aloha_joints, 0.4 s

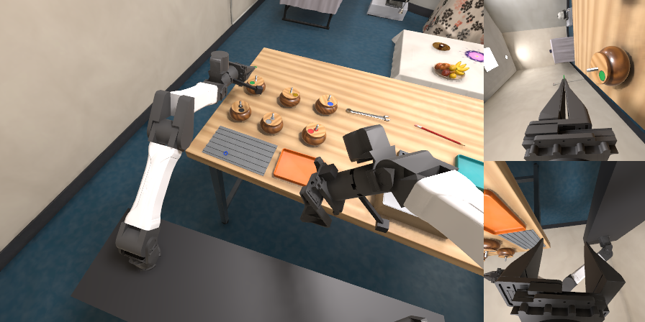R joints 33 -5 113 49 57 -34, 276 -71 981, -2 64 -77, -96 20 19, 75. L joints 0 62 56 -16 80 88, 787 228 983, 97 -17 -18, -18 3 -98, 1. Camera 22 22 1495, 54 18 -83, 31 -95 0
[-0.001, 1.075, 0.969, -0.286, 1.395, 1.536, 0.01, 0.583, -0.093, 1.968, 0.854, 0.994, -0.590, 1.00]

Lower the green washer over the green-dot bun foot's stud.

[-0.008, 1.195, 0.764, -0.197, 1.360, 1.527, 0.00, 0.583, -0.093, 1.968, 0.854, 0.994, -0.590, 1.00]
